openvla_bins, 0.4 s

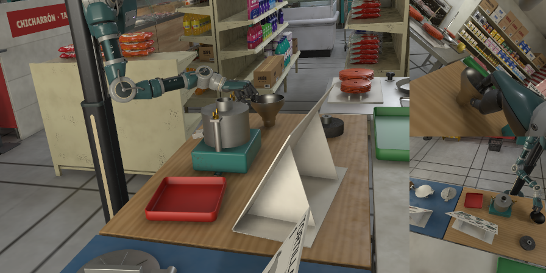R 191 -128 1680, 56 82 13, 80 -48 -36, 2, tips 18 35 125, 23 51 125, 7 52 123, -10 43 56, -22 42 51. Base. Camera 588, -9 -93 -36

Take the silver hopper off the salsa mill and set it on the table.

128 128 128 128 128 128 66 127 119 128 128 141 128 128 140 129 128 128 131 128 127 129 128 128 128
